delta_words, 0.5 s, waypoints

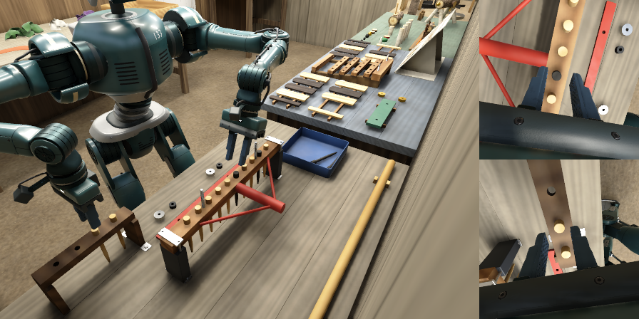R -345 530 465, 1 100 -1, -82 1 57, 30. L -13 493 642, -21 93 -30, -83 0 56, 30. Base. Camera 702, 0 61 79, 100 1 0

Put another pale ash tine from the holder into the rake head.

R down 38 away 1 L right 1 down 48 away 3 tipaway 0 B500500500
